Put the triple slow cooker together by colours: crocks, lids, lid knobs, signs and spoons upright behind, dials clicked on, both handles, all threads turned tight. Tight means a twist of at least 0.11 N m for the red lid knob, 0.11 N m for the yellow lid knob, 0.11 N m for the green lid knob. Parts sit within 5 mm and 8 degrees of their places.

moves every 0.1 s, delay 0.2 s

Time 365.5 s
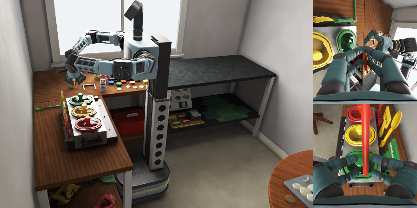C529 R382701651525571434406500465024t519480609i519520609m481520609r481480609e390651760 L384677630476570568472428564000t519505631i519492631m481489631r481511631e467631561

R496482517
R495478521
R495479520
R496483516
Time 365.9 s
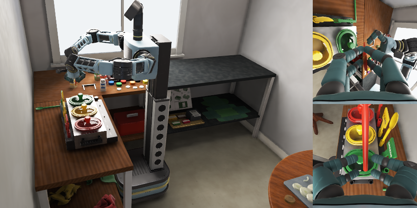C529 R380697655525571434406500465024t519480609i519520609m481520609r481480609e392650764 L384677630476570568472428564000t519504631i519491630m481489631r481511631e467631561

R498489510
hold
hold
R501499500
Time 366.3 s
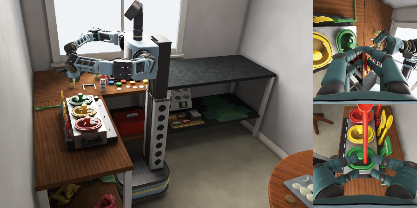C529 R379692660525571434406500465024t519480609i519520609m481520609r481480609e394648767 L384677630476570568472428564000t519504631i519491630m481489631r481511631e466631561

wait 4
R501500500
R501500499
hold
hold
hold
R500498508502500501500 L501498493498504499500
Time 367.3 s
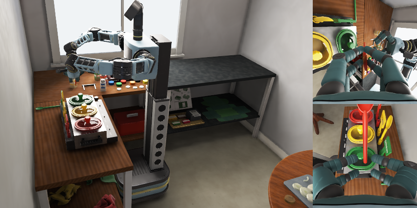C529 R379692659525571434406500465024t519480609i519520609m481520609r481480609e394648767 L384677630476570568472428564000t519504631i519491630m481489631r481511631e466631561

R499497516504500501500 L500497485496509499500
R497496529509500503500 L498496476491518498500
R495494540513500504500 L497495470488526498500
R493493551520500507500 L496493466484534499500
